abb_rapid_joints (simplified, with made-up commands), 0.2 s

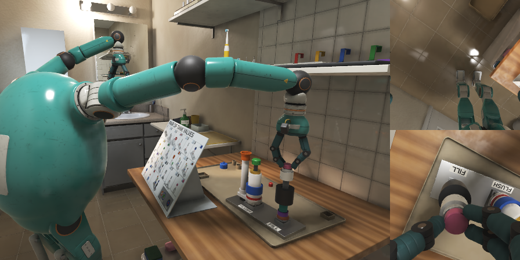R joints 71 110 -92 48 124 -84 -135, 231 -784 219, 1 3 -100, 8 100 3, 18, tips 0 -18 146, 12 16 147, -12 17 146. L joints 116 55 -67 71 -72 115 -44, 492 193 442, 0 0 -100, 0 -100 0, 126, tips 0 75 145, 12 -74 147, -12 -74 147. Torso joints 483. Base. Camera -521 -896 463, 85 49 -21, 51 -86 1
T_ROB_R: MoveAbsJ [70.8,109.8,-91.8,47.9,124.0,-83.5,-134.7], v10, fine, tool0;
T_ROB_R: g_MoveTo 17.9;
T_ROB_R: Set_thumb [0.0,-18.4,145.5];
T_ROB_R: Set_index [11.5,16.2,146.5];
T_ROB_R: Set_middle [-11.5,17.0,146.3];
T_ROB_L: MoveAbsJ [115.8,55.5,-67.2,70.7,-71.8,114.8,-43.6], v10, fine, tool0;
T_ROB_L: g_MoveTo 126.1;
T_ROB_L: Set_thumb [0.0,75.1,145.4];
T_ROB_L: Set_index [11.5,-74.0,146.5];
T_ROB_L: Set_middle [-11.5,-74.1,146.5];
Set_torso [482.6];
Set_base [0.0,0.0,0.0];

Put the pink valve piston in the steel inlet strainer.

T_ROB_R: MoveAbsJ [70.8,109.8,-91.8,48.2,124.0,-83.3,-134.5], v10, fine, tool0;
T_ROB_R: g_MoveTo 2.9;
T_ROB_R: Set_thumb [0.0,-11.6,143.3];
T_ROB_R: Set_index [11.5,11.4,145.0];
T_ROB_R: Set_middle [-11.5,13.1,144.9];
T_ROB_L: MoveAbsJ [115.8,55.4,-67.2,70.6,-71.8,114.8,-43.6], v10, fine, tool0;
Set_base [-0.1,-0.2,0.0];
